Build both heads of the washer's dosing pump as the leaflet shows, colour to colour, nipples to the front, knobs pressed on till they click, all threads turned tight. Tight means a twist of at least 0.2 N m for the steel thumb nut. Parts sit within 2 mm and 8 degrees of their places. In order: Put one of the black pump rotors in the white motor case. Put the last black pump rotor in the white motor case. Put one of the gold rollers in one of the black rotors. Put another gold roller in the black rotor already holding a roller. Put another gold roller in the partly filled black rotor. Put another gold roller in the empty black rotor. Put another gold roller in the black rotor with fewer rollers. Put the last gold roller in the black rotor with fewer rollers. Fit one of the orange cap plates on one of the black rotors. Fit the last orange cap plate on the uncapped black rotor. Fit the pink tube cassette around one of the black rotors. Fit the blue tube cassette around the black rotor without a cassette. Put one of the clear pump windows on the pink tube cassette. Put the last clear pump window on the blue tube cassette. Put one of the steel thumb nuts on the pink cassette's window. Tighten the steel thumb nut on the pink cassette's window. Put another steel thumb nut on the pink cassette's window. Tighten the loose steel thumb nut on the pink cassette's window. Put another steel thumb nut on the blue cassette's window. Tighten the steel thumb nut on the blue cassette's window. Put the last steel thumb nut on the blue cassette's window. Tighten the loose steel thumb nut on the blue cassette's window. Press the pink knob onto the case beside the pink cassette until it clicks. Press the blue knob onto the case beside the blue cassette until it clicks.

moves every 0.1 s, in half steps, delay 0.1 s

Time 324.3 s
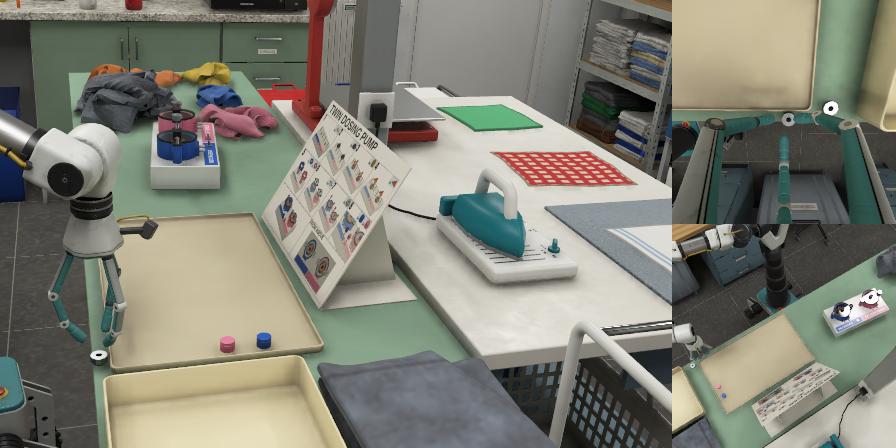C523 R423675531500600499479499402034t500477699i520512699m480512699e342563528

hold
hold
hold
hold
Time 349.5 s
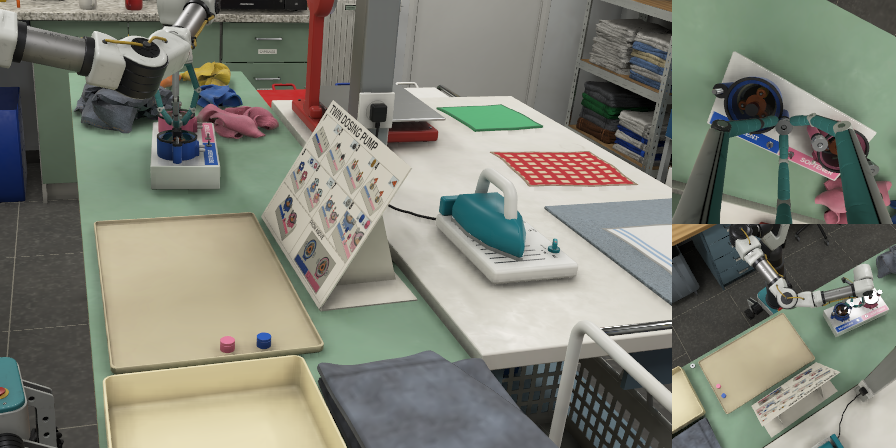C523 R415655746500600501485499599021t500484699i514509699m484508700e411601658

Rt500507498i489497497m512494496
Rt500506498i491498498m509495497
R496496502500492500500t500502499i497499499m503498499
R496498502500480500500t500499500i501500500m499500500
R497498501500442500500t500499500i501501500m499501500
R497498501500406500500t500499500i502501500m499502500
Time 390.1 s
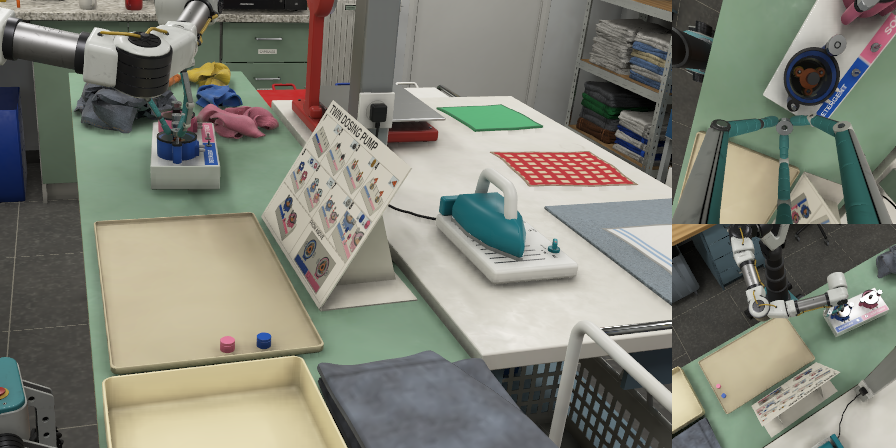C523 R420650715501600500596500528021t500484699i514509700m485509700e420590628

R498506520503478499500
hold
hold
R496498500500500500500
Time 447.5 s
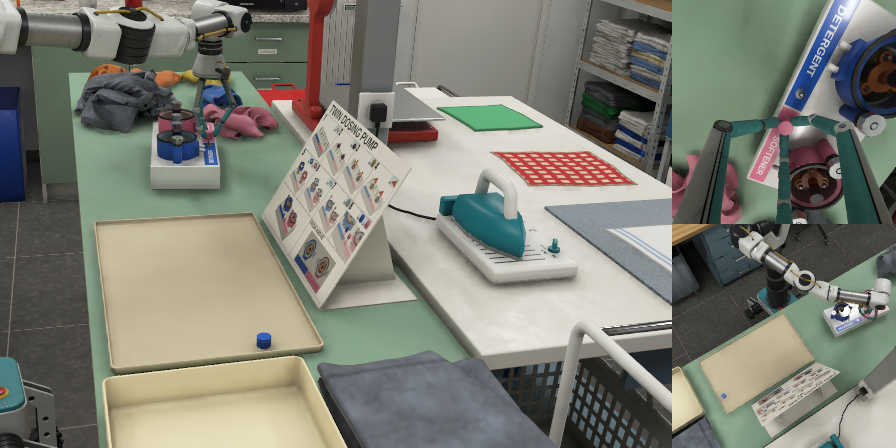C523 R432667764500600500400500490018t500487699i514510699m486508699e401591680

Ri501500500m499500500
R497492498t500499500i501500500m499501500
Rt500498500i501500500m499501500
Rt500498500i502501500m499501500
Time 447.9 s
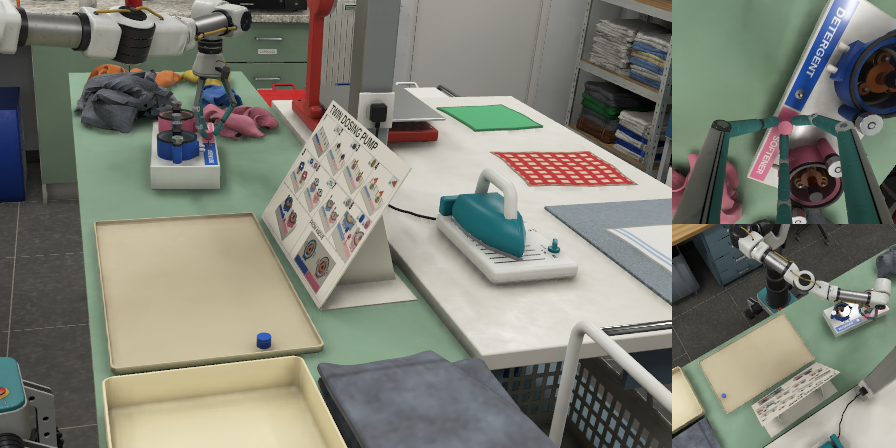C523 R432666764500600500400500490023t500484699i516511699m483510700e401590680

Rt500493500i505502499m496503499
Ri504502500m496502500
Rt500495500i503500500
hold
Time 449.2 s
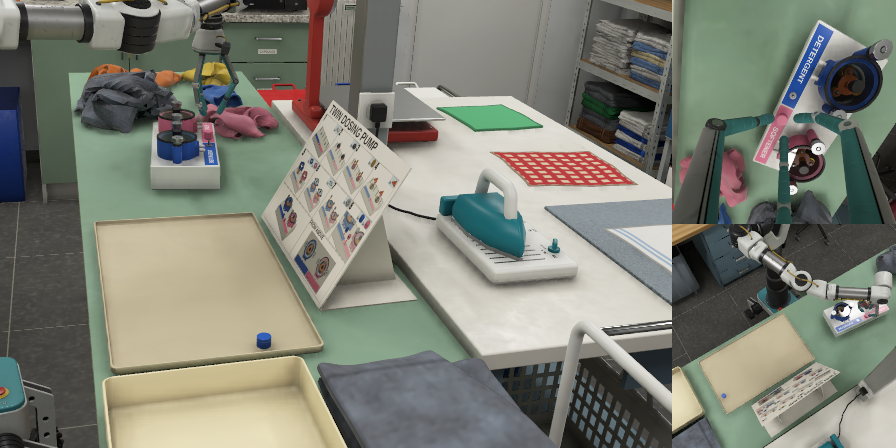C523 R434649757500600500400500491034t500477700i520512699m479512700e409584668

R530490364e552526370
R531494362499504502500
R530500364
R530502364
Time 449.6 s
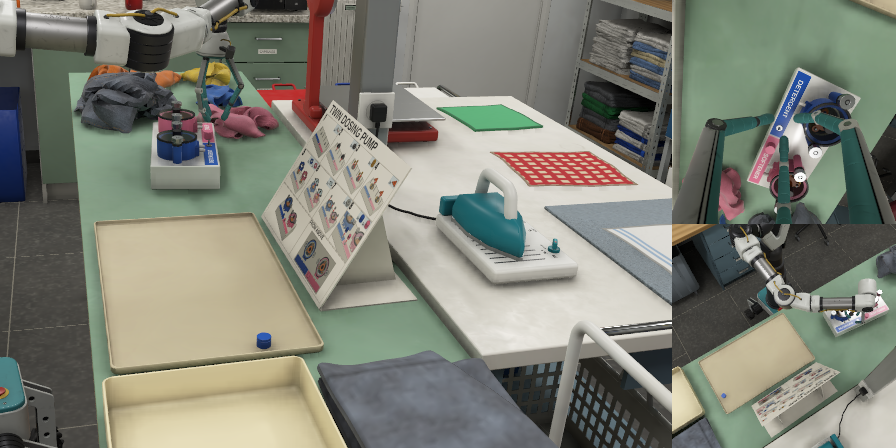C523 R440648734500600500400500493034t500476700i520512699m479512700e418588645

R529502363499502502500
R529504363499504502500
R529504363
R530506364
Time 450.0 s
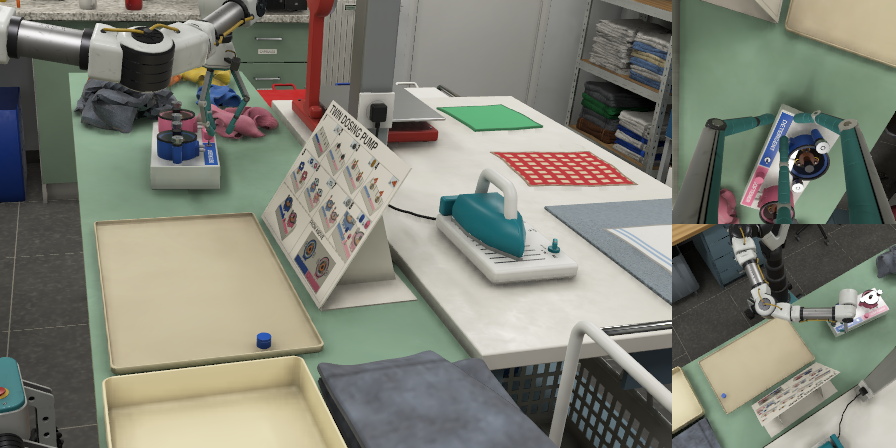C523 R445649711500600501400500494034t500477700i520512699m479512700e420590623

R530508364497502501500
R530508364497504501500
R530508364
R530508364500504500500
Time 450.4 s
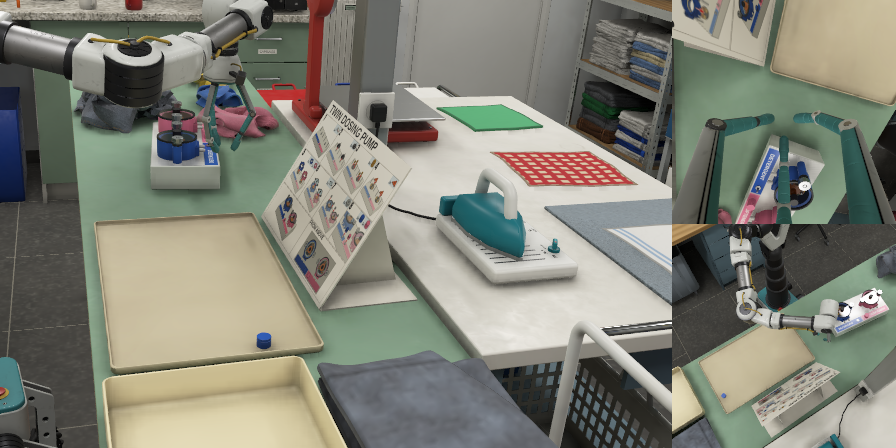C523 R451650687500600500400500496034t500476700i520512699m479512700e418591603

R530510364
R531510362500502500500
R530510364
R530510364498504499500
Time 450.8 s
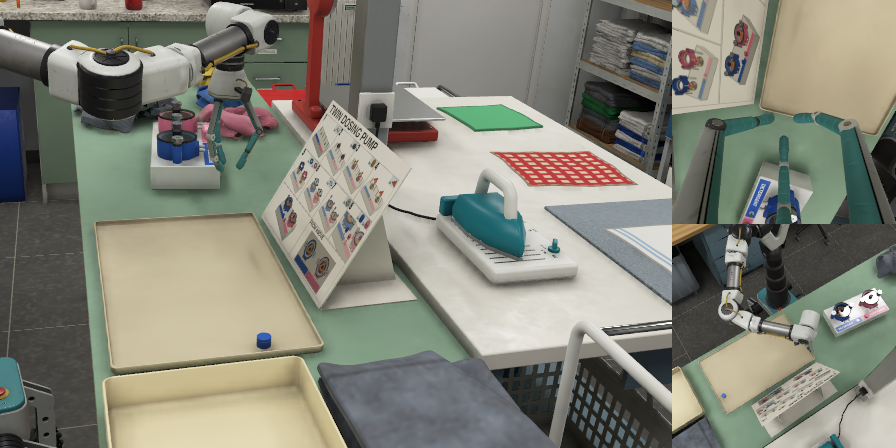C523 R457653664500600501400500497034t500476700i520512699m479512700e413591584

R529510366
R530514364498504499500
R530514364
R530514364500504500500
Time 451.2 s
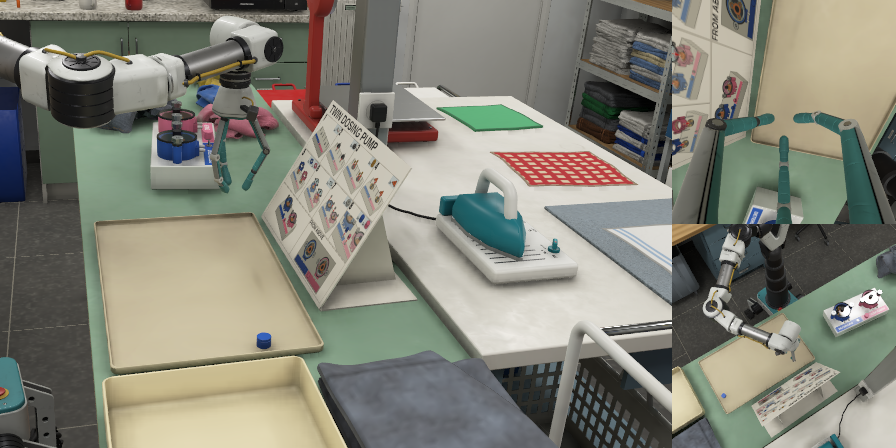C523 R462655641500600500400500499034t500476700i520512699m479512700e405589570

R530516364
R530514364500504500500
R530516364
R530516364498504499500
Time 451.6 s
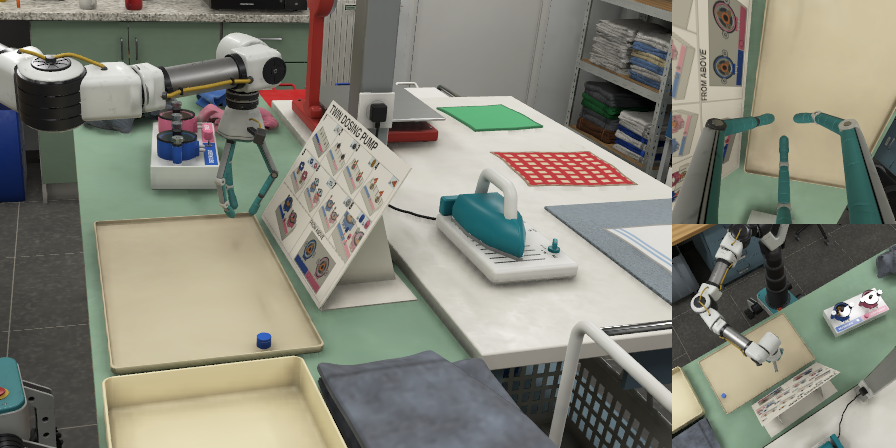C523 R468658617499600501400499501034t500476700i520512699m479512700e398588560

R530518364
R529520366
R531520367500502500500
R529522366500504500500
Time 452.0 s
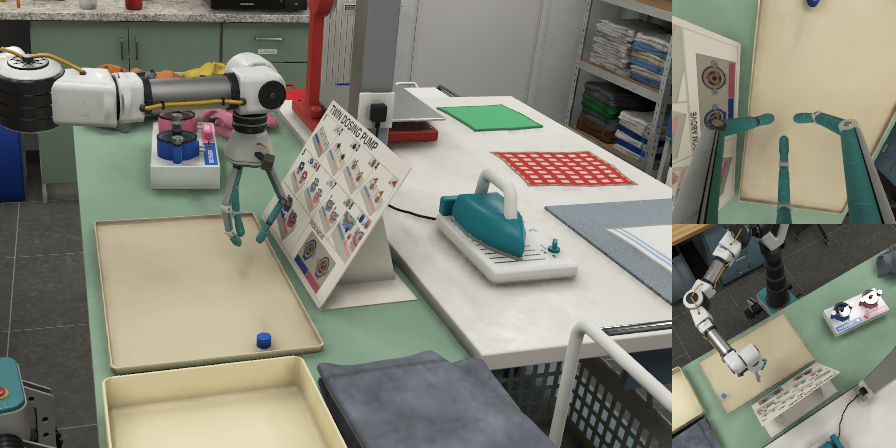C523 R474662594500600500400500503034t500476700i520512699m479512700e393586554

R529524366
R529526366498504499500
R529530366
R528534372
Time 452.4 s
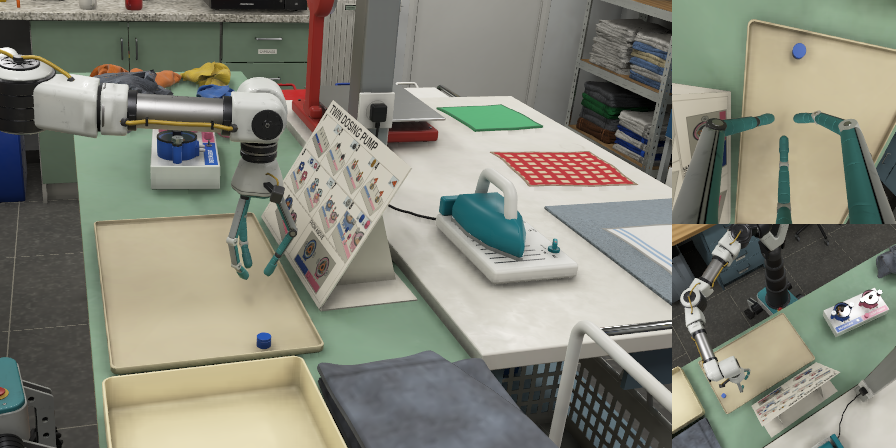C523 R479666571499600501400499505034t500476700i520512699m479512700e392587553

R527538381499502497500
R520540400499504497500
R514540429
R506532459
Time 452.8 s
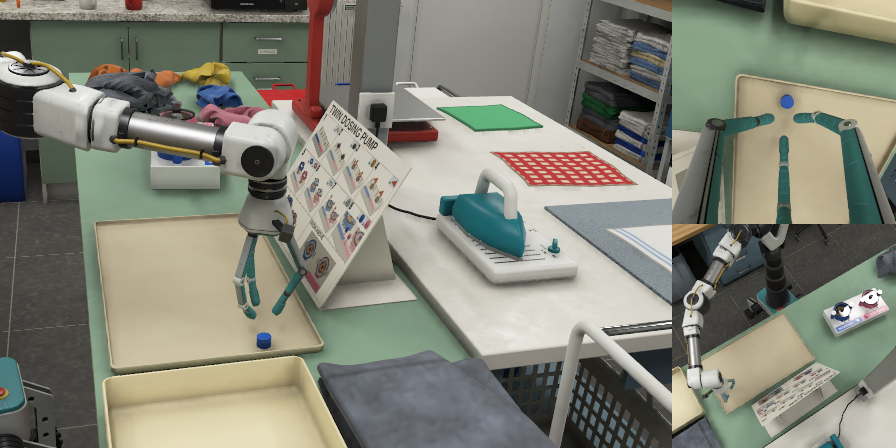C523 R484674551499600501400499507034t500476700i520512699m479512700e395590558

R501518482497502498500
hold
hold
R493496503
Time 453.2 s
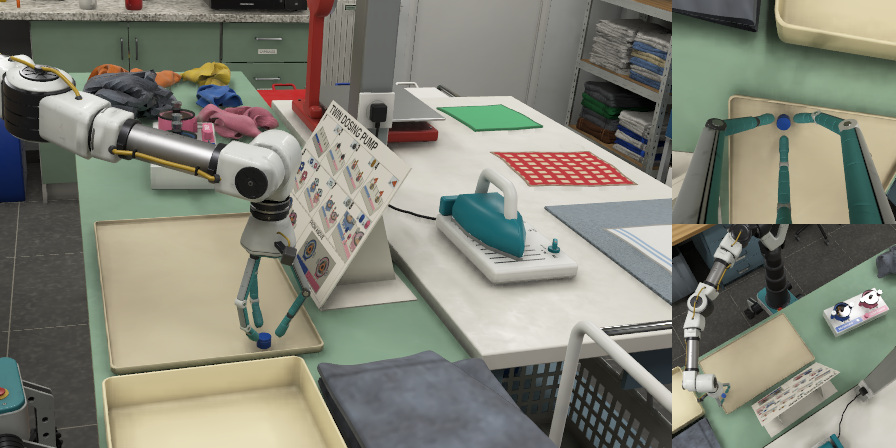C523 R485677547500600500400500507034t500476700i520512699m479512700e396591559

R493496503500500500500
R493498503
R495506504
R498516508
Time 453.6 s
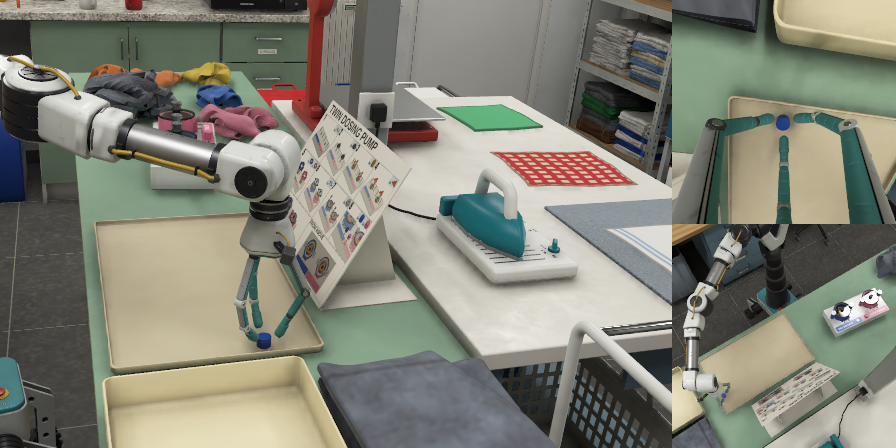C523 R485677547500600500400500507034t500476700i520512699m479512700e396591559

R496520507
R497516505
hold
hold
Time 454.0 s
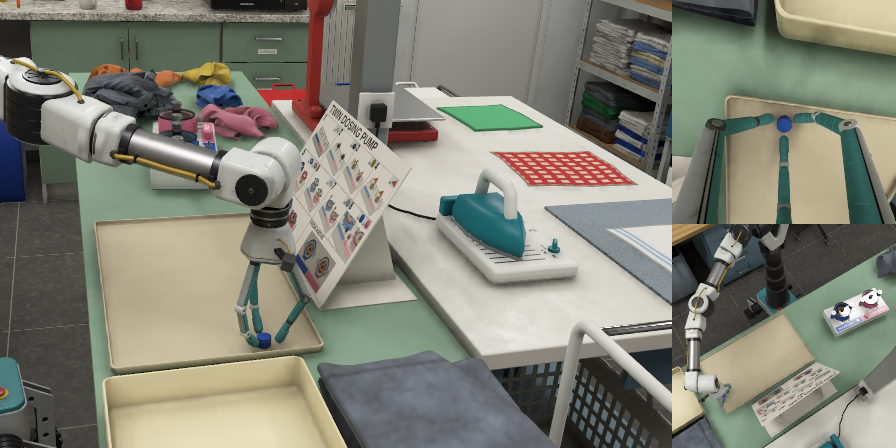C523 R485681548499600500400499507034t500476700i520512699m479512700e397593560

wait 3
R493496503
hold
hold
R493494503
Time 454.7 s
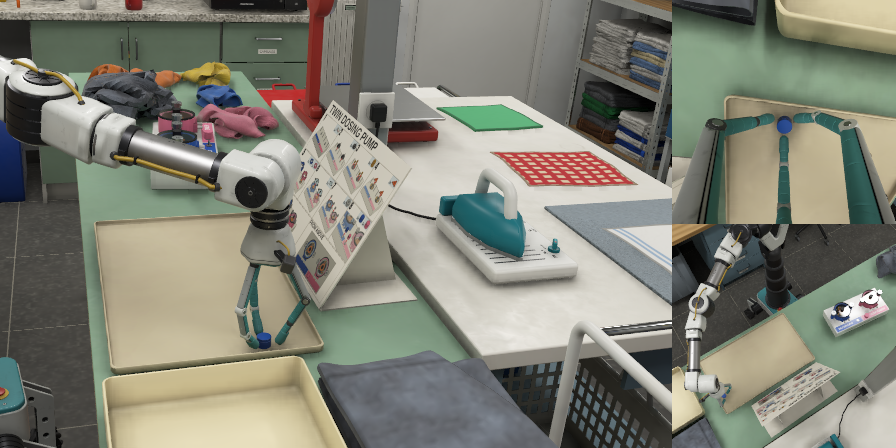C523 R485681548500600500400500507034t500476700i520512699m479512700e397593560

hold
hold
R495496501
Rt500504500i498499501m503498500
Rt500506500i496498501m505497500
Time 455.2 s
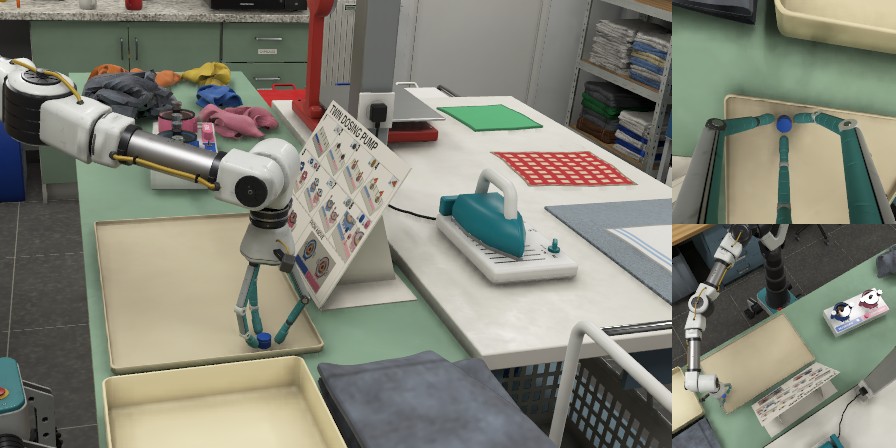C523 R485681548500600500400499507034t500477700i520512699m479512700e396592559

Rt500506500i496498500m505497500
Rt500506500i495497500m505497500
Rt500506500i495497500m505497500
Rt500501500i499500500m505497500
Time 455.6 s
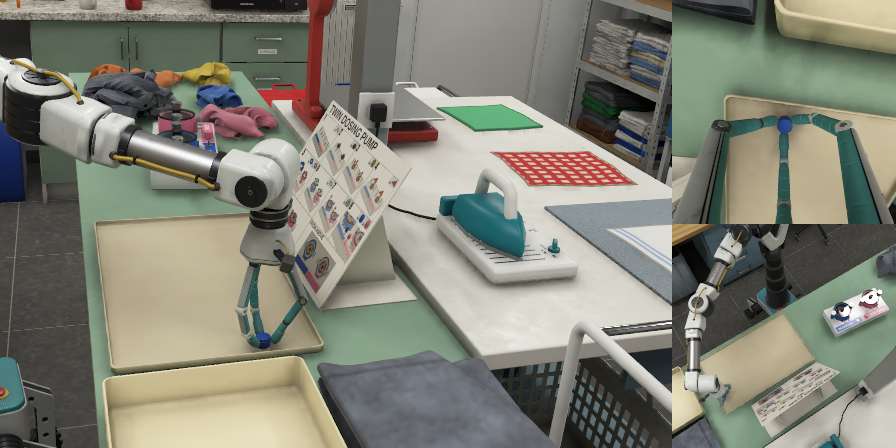C523 R485681548500600500400499507021t500484700i516509700m485508700e396592559

Rt500505498i495497498m505497498
Rt500509497i489494496m509495496
R496494502t500506498i492495497m506497497
R494474506
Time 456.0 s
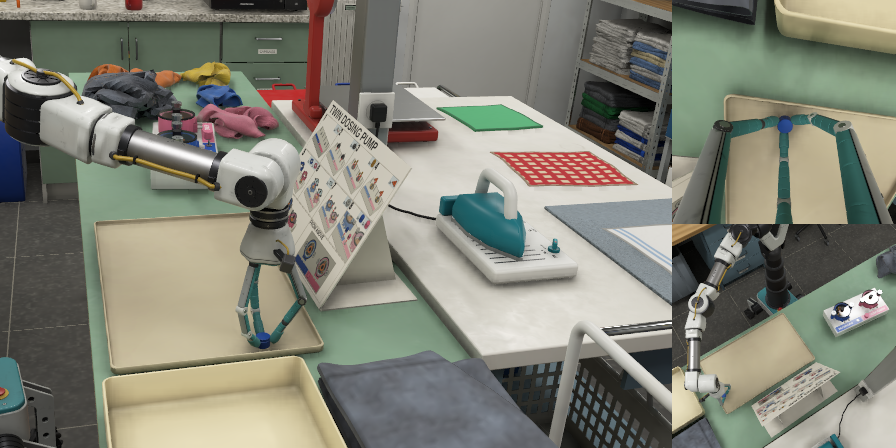C523 R485681548499600500400499507019t500485700i515509700m487508700e396592559

R492452516m506496498
R485438545500498500500
R477436577
R469444605500496500500t500506498
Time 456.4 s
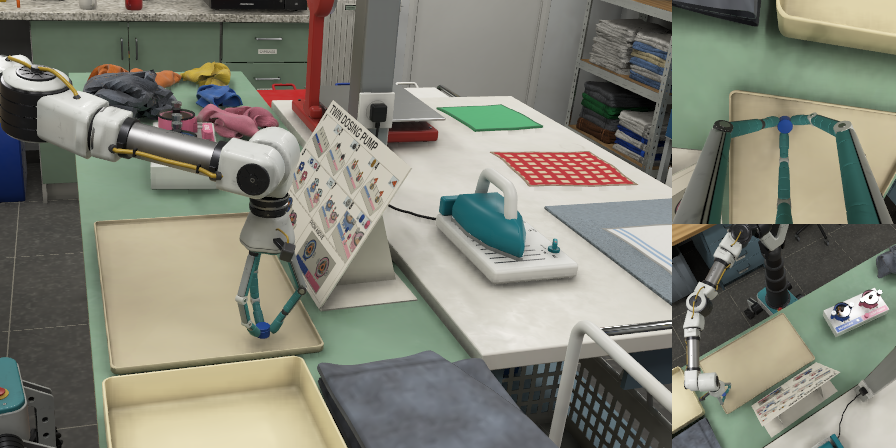C523 R484674552500600500400500507019t500485700i515509700m486508700e394589556

R466452622m507496497
R463458632500496500500t500507498i492494497m508495497e493486491
R462462633i491493497m509495497
R461464635502496501500i490493496
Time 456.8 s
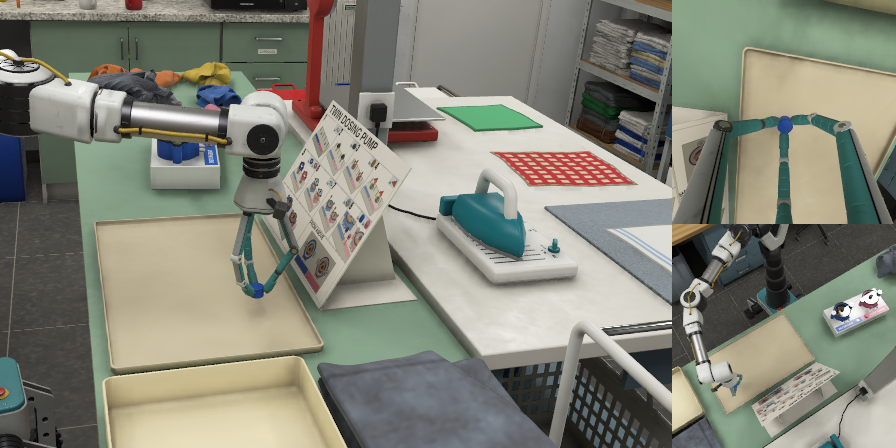C523 R479667572500600499400500505019t500486700i515509700m486508699e391586552

R462466636
R463468636502496501500i491494496
R461470638
R463472636502496501500
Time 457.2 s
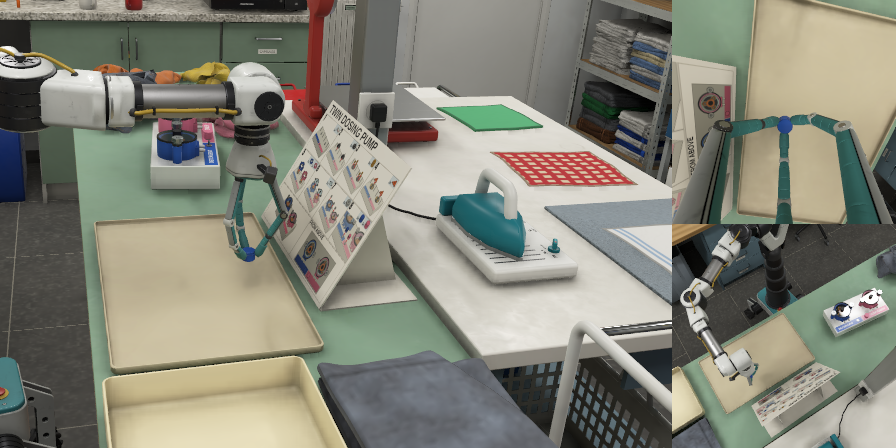C523 R473661595500600500400500503019t500485700i515509699m487508699e393586555

R461472638
R463474636502496501500
R461476638
R463478636500496500500
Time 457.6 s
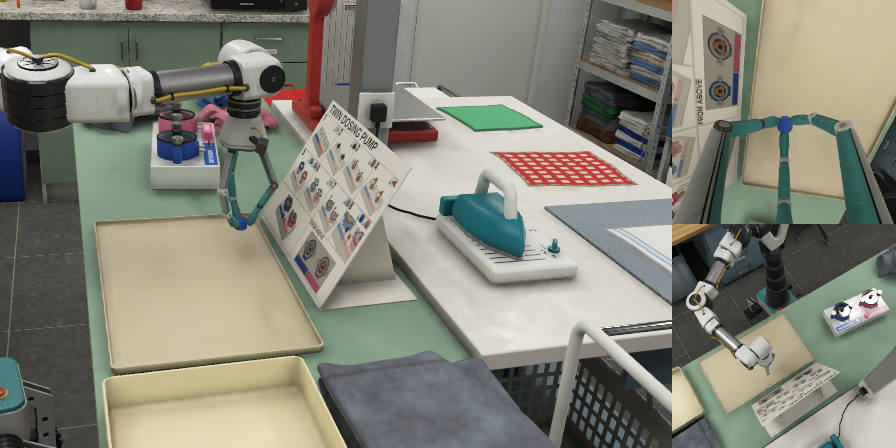C523 R467657618500600500400500501019t500485700i515509699m487508699e399588562

R463476636e547506566
R463478636499496502500
R461478638
R463480639502496501500
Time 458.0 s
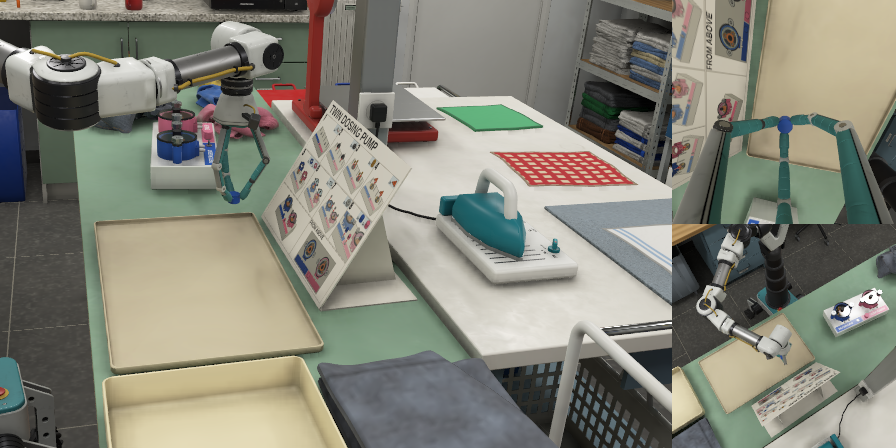C523 R461654641500600500400500499019t500485700i515509699m487508699e407589574

R461480638
R463480636500496500500
R463482636500496500500
R463482639
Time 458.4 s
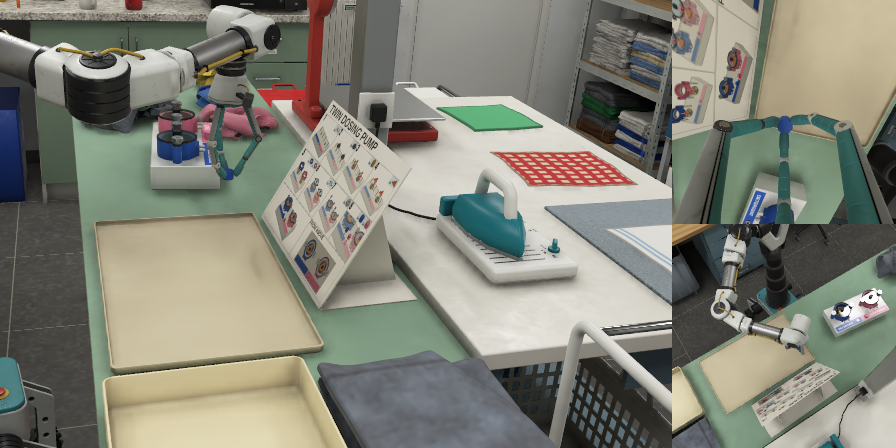C523 R455651664499600500400499497019t500485700i515509699m487508699e415591590

R461482638
R461484638501496498500
R463484636
R461486638501496498500
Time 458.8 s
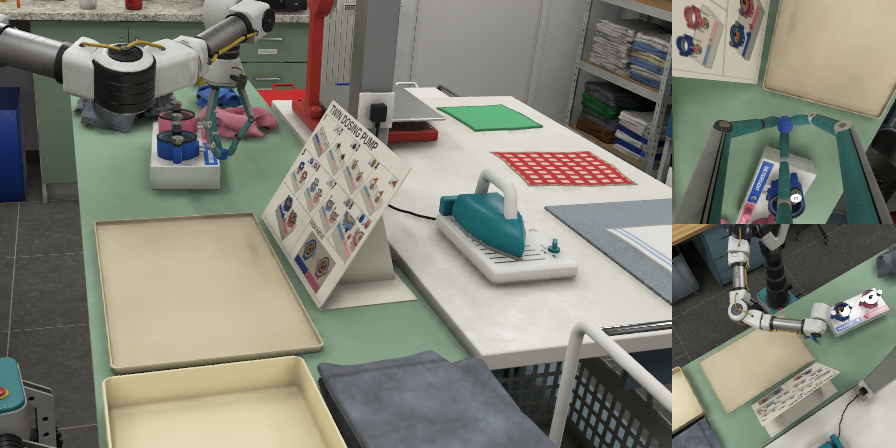C523 R450649688499600500400499496019t500485700i515509699m487508699e419591609

R461488638
R461488638500496500500
R461490638
R461492638501496498500
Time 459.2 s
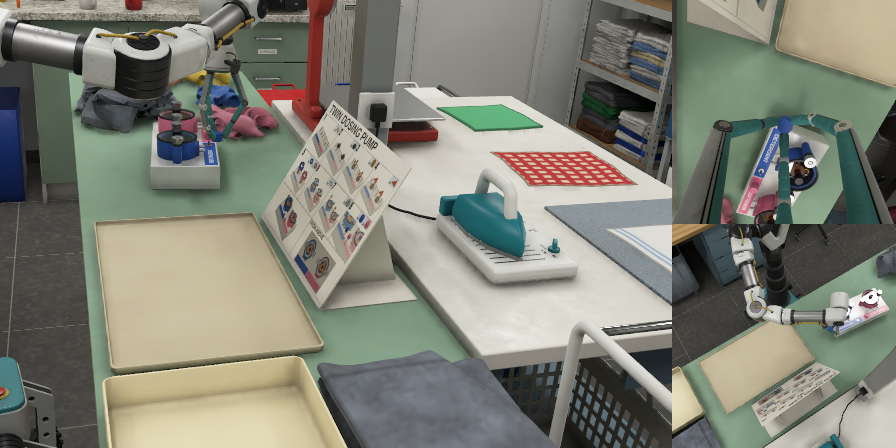C523 R444647711499600500400499494019t500485700i515509699m487508699e420590630

R461494638
R463496636501496498500
R464502634i491494497m508494497
R466510622501496498500
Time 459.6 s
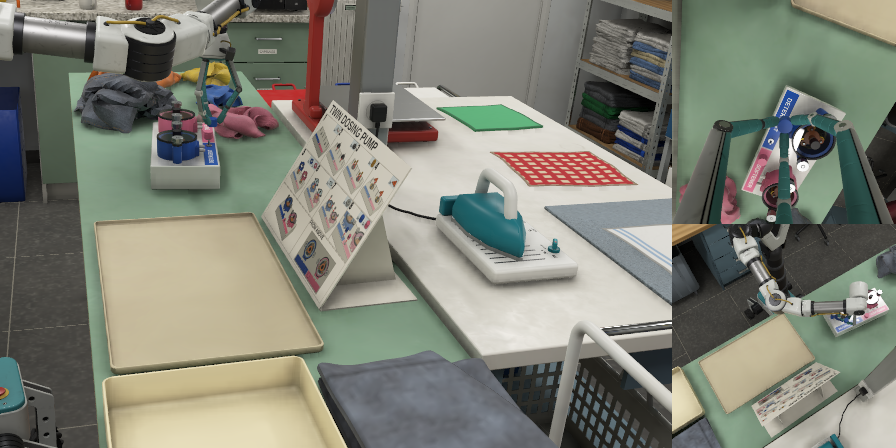C523 R438646734499600500400499492019t500485700i515509699m487508699e416587652

R471520602
R480546565
R489570533
R495576509
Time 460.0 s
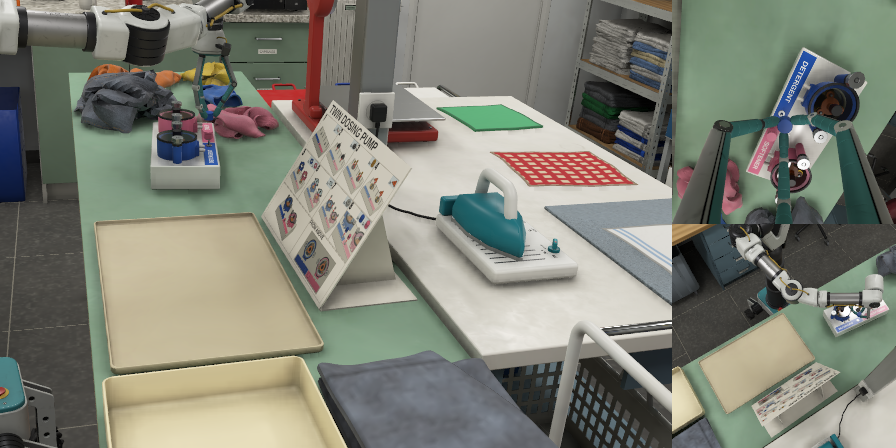C523 R434651751500600499400499490019t500485700i515509699m486508699e410588665

R497562501
R496536500
hold
R497504501
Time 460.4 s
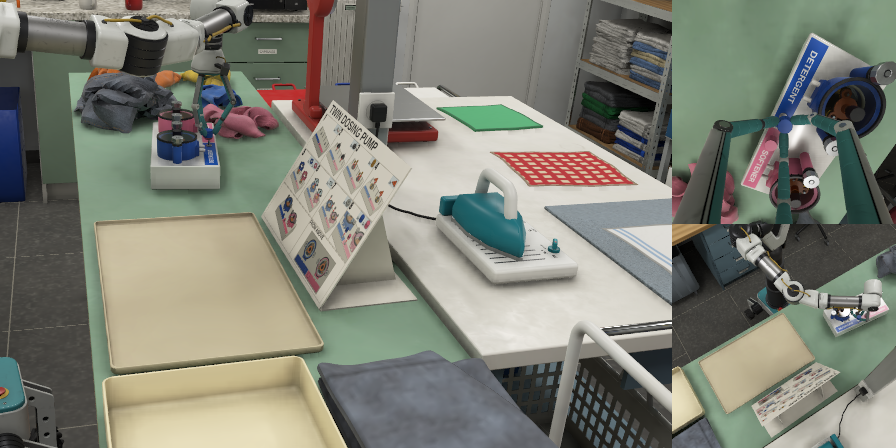C523 R434662751500600500400500490019t500485700i515509699m486508699e410592665

hold
hold
hold
hold
hold
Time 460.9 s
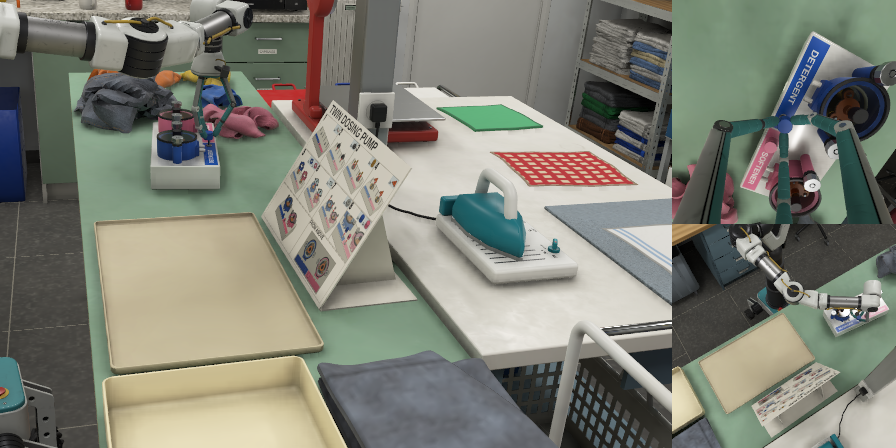C523 R434662751500600500400500490019t500485700i515509699m486508699e410593665

R498498499
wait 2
R499500502
R501502503
R501506503
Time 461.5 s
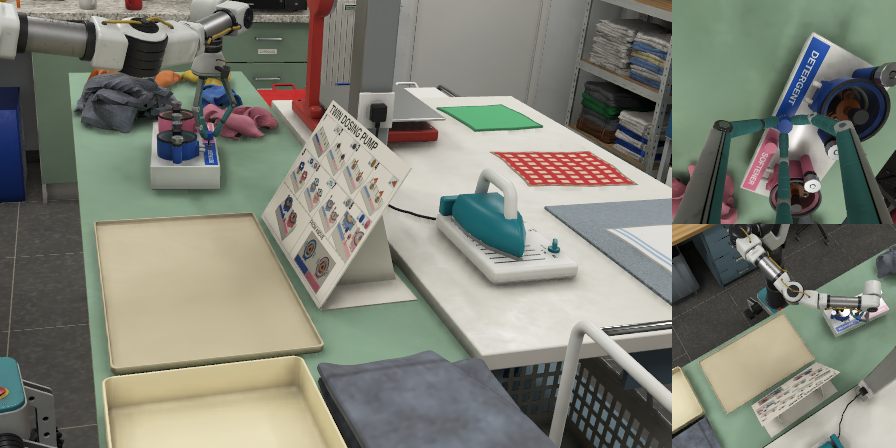C523 R434662751500600500400500490019t500485700i515509699m486508699e410593665

R499510502
Rt500508497m509496497
R497504501
hold
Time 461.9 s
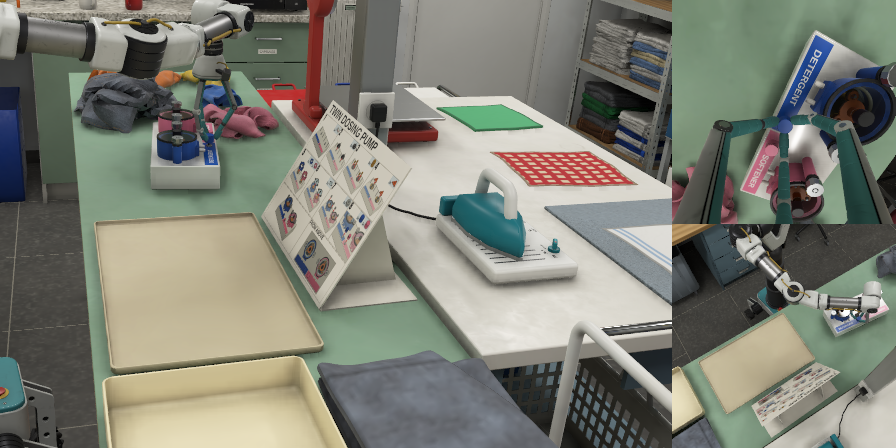C523 R434664751500600500400500490019t500486699i515509699m487509699e410593665

hold
R497502501t500511497i486490495m513491495
R497508501t500515495i481487492m518488492
R497514501i480487492
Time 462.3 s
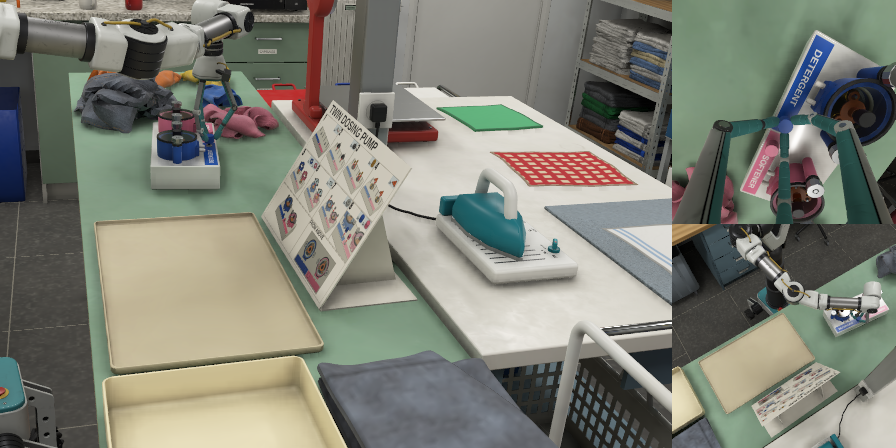C523 R434665751500600500400500490018t500486699i515509699m487508699e409594665

R497514501
R497512501
R498512499
R498514499
